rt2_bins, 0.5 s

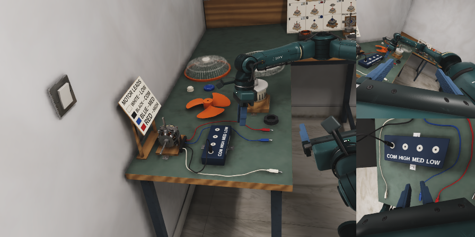R 535 -327 98, 14 23 -96, 19 -96 -20, 24. L 358 81 347, -6 -99 -8, -97 4 23, 110. Base. Camera 567 686 781, 16 -83 -53, -98 -9 -16

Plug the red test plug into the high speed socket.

0 97 106 115 107 191 94 200 128 128 128 128 128 128 0 128 128 128
